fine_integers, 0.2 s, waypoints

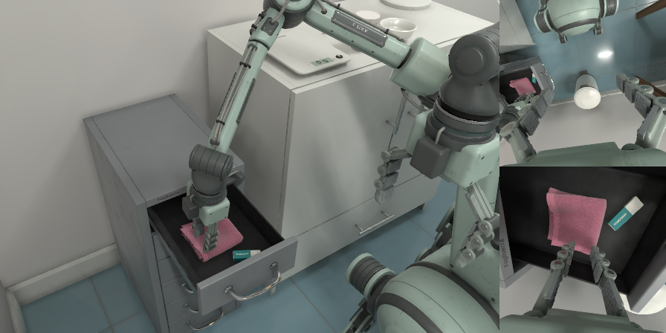R 541 -374 576, 0 -20 -98, 0 98 -20, 32. L 407 -5 870, 0 0 -100, 0 100 0, 116. Camera 809 192 1283, -43 -64 -63, -84 54 2
54119,-37447,57580,-11,31256,-3097,3220,40722,-475,86973,-1,-31403,18,11598

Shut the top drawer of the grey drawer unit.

54020,-37376,58109,-29,31304,-2767,3220,40712,-470,86985,-1,-31409,15,11600
